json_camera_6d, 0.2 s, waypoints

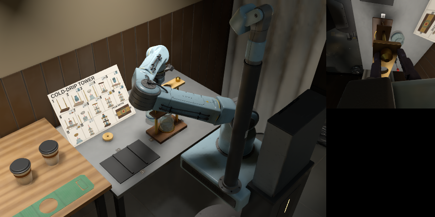R -25 -85 1650, 0 77 63, -88 -31 37, 35. Base. Camera 1285, 0 -78 -63
{"arm": {"position": [-0.025, -0.085, 1.650], "rotation": [-0.480, 0.555, -0.680, -0.878, -0.306, 0.369], "gripper": 0.035}, "base": [0.000, 0.000, 0.000]}

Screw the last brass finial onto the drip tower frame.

{"arm": {"position": [-0.025, -0.085, 1.650], "rotation": [-0.464, 0.560, -0.686, -0.886, -0.296, 0.357], "gripper": 0.035}, "base": [0.000, 0.000, 0.000]}
